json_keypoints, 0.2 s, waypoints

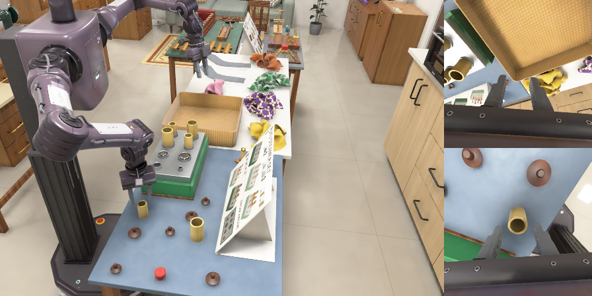R 288 -257 84, 0 0 -100, -93 -36 0, 48. L 483 307 306, 20 -17 -96, 66 76 0, 36. Base. Camera 537 -1143 937, 2 81 -58, 100 -1 3
{"right": {"points": [288.3, -257.3, 204.4, 319.7, -244.8, 84.4, 256.7, -269.5, 84.4]}, "left": {"points": [459.3, 327.4, 421.8, 501.5, 328.0, 306.0, 464.7, 285.6, 306.0]}, "base": [0.0, 0.0, 0.000]}

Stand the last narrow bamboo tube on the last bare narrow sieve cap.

{"right": {"points": [288.2, -257.5, 200.1, 319.6, -245.1, 80.1, 256.6, -269.8, 80.1]}, "left": {"points": [459.0, 327.3, 422.1, 501.3, 327.8, 306.3, 464.5, 285.4, 306.3]}}
